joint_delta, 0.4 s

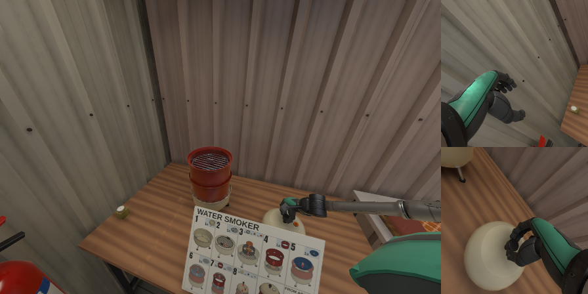R joints 64 89 -103 100 -149 26 -105, 398 -497 94, 0 0 -100, 95 -33 0, 27, tips 16 27 124, 23 69 125, 6 69 125, -10 40 65, -21 39 59. L joints 78 50 -29 101 43 -95 31, 560 319 613, 37 8 -92, -91 -15 -38, 58, tips 15 -10 124, 21 -83 125, 4 -83 126, -13 -84 122, -27 -86 109. Torso joints 345. Base. Head -23 26. Camera 102 -35 691, 81 -35 -47, -38 -92 1

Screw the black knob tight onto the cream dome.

R499500501494507490492508t499496501i501501501m500502501r500500501l500500501 L500500500500500500500499t500500500i500500500m500500500r500500500l500501500 B500500500
